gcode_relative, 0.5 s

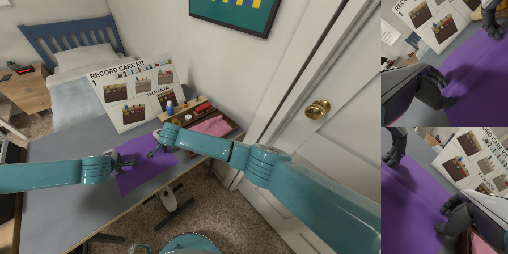R 511 131 15, 1 1 -100, 85 52 2, 31, tips 15 24 124, 21 68 124, 4 72 124. L 412 293 15, 1 0 -100, -86 -51 -1, 33, tips 15 -22 124, 21 -68 125, 4 -71 125. Base. Head 0 49. Camera 153 -1 559, 66 0 -75, 0 -100 0

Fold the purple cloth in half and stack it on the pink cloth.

T1 G91 G1 X-0.5 Y0.1 Z1.5 A-0.1 B0.2 C0.1 S29.5
T1 M100 (thumb) -0.6 -8.5 1.9
T1 M100 (index) 0.0 -2.8 1.5
T1 M100 (middle) 0.0 -4.0 1.3
T2 G91 G1 X-0.5 Y-1.7 Z2.3 A-0.3 B0.3 C-0.1 S16.3
T2 M100 (thumb) 0.0 -4.1 -0.5
T2 M100 (index) 0.0 5.0 -0.9
T2 M100 (middle) 0.0 3.6 0.0
